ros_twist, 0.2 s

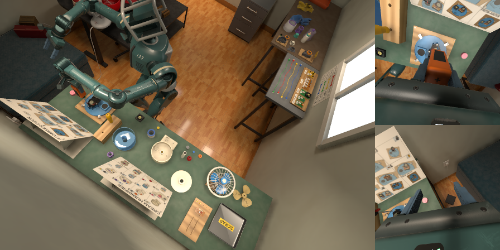R 566 -274 282, 70 11 -70, 15 -99 -1, 78. L 510 24 256, 0 0 -100, 50 -87 0, 42. Base. Camera 426 801 1273, -35 -25 -91, -84 51 18

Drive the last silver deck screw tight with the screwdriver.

right_twist: {linear: {x: 0.000, y: 0.000, z: 0.000}, angular: {x: 0.00, y: 0.00, z: 0.00}}
right_gripper: {position: 0.078}
left_twist: {linear: {x: -0.068, y: -0.119, z: 0.036}, angular: {x: 0.00, y: 0.00, z: -0.19}}
left_gripper: {position: 0.032}
cmd_vel: {linear: {x: 0.000, y: 0.000}, angular: {z: 0.00}}
